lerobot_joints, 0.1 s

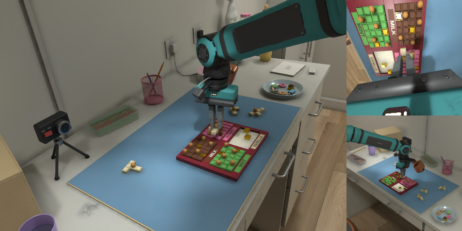R joints 17 5 109 1 66 58, 654 -181 73, 1 1 -100, 97 25 1, 10. Camera 261 430 527, 59 -64 -50, -77 -64 -9
{"j1.pos": 17.1, "j2.pos": 5.0, "j3.pos": 108.8, "j4.pos": 0.6, "j5.pos": 65.9, "j6.pos": 58.4, "grip.pos": 9}

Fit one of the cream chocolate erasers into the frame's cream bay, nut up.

{"j1.pos": 23.4, "j2.pos": 2.3, "j3.pos": 112.0, "j4.pos": 0.1, "j5.pos": 65.5, "j6.pos": 54.8, "grip.pos": 0}
